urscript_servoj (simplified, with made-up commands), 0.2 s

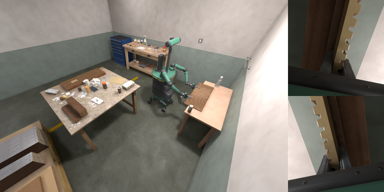R joints 37 103 47 81 143 65 50, 735 -203 778, 100 -1 0, 0 0 -100, 18. L joints 39 105 50 81 140 62 48, 736 198 778, 100 -1 0, 0 0 100, 18. Torso joints 593. Base. Camera 941 -1883 2123, -47 58 -67, 77 63 0
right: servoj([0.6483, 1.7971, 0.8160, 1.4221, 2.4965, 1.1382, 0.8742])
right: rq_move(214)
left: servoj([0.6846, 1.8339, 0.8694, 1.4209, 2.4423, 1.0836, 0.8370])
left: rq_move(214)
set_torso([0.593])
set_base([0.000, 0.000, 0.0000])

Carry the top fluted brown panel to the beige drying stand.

right: servoj([0.6519, 1.7923, 0.8171, 1.4321, 2.5078, 1.1353, 0.8659])
right: rq_move(254)
left: servoj([0.6863, 1.8384, 0.8683, 1.4188, 2.4361, 1.0858, 0.8465])
left: rq_move(254)
set_base([0.000, 0.000, 0.0001])
